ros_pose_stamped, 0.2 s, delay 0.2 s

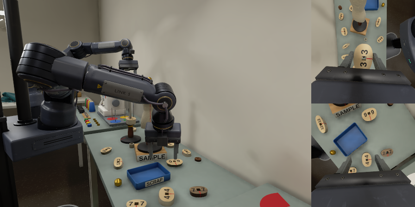R 215 -627 147, 27 21 -94, 60 -80 -1, 72. L 483 -149 377, -16 -31 -94, -89 45 0, 58. Base. Camera -250 -1009 429, 73 66 -17, 67 -75 0
right_pose: {position: {x: 0.2151, y: -0.6272, z: 0.1469}, orientation: {x: -0.935, y: -0.311, z: -0.161, w: 0.057}}
right_gripper: {position: 0.0722}
left_pose: {position: {x: 0.4834, y: -0.1488, z: 0.3769}, orientation: {x: 0.515, y: -0.839, z: 0.091, w: 0.150}}
left_gripper: {position: 0.0583}
base: {forward: 0.0000, left: 0.0000, turn_left: 0.000}

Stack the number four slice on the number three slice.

right_pose: {position: {x: 0.2063, y: -0.6480, z: 0.0648}, orientation: {x: -0.929, y: -0.328, z: -0.160, w: 0.058}}
left_pose: {position: {x: 0.4835, y: -0.1488, z: 0.3768}, orientation: {x: 0.515, y: -0.839, z: 0.091, w: 0.150}}
left_gripper: {position: 0.0557}
